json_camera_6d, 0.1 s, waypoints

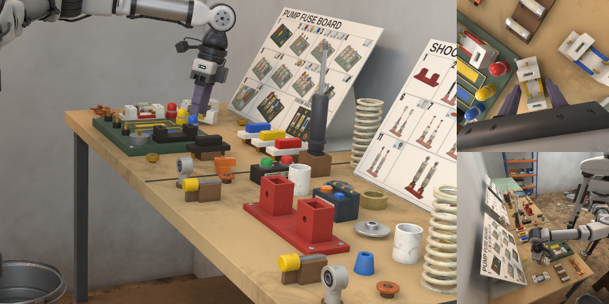R -71 -101 1815, -24 95 20, 25 -13 96, 50. Base. Camera 1208, 6 -96 -28
{"arm": {"position": [-0.071, -0.101, 1.815], "rotation": [-0.936, -0.282, 0.209, 0.255, -0.134, 0.958], "gripper": 0.050}, "base": [0.000, 0.000, 0.000]}

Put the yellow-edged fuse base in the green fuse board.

{"arm": {"position": [-0.073, -0.094, 1.816], "rotation": [-0.938, -0.279, 0.203, 0.248, -0.136, 0.959], "gripper": 0.010}, "base": [0.000, 0.000, -0.001]}
